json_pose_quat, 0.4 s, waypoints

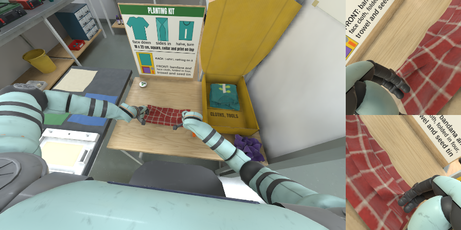R 431 -16 820, -1 0 -100, 99 17 -1, 42, tips 13 12 104, 17 67 105, 3 66 105. L 440 224 820, -1 0 -100, -98 19 1, 36, tips 12 -15 104, 18 -63 106, 4 -64 106. Base. Head 7 55. Camera 88 9 1442, 52 7 -85, 12 -99 -1
{"right": {"position": [0.431, -0.016, 0.820], "rotation": [0.002, -0.645, -0.764, 0.002], "gripper": 0.042, "thumb": [0.013, 0.012, 0.104], "index": [0.017, 0.067, 0.105], "middle": [0.003, 0.066, 0.105]}, "left": {"position": [0.440, 0.224, 0.820], "rotation": [0.005, 0.637, -0.771, -0.002], "gripper": 0.036, "thumb": [0.012, -0.015, 0.104], "index": [0.018, -0.063, 0.106], "middle": [0.004, -0.064, 0.106]}, "base": [0.000, 0.000, 0.000], "head": [0.116, 0.968]}

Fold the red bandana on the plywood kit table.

{"right": {"position": [0.430, -0.018, 0.818], "rotation": [0.003, -0.671, -0.742, 0.003], "thumb": [0.013, 0.012, 0.105], "index": [0.017, 0.066, 0.105]}, "left": {"position": [0.438, 0.226, 0.818], "rotation": [0.003, 0.666, -0.746, 0.001], "thumb": [0.012, -0.015, 0.105], "index": [0.018, -0.064, 0.106]}}
